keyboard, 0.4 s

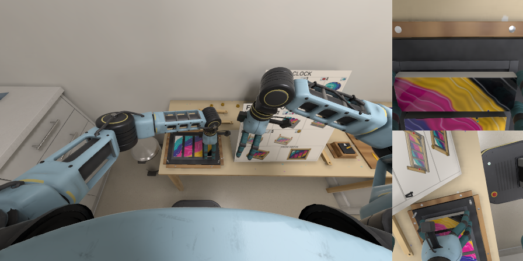R 178 416 236, 0 100 0, -25 0 -97, 112, tips 19 -75 126, 19 75 126, -19 75 126, -19 -75 126. L 67 613 299, 6 100 -3, -2 -3 -100, 112, tips 18 65 131, 19 -68 129, -19 -68 130, -19 65 131. Base. Head 0 57. Camera 647, 0 84 54, 100 0 0

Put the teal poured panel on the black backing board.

L> a1 f4 w1 x10
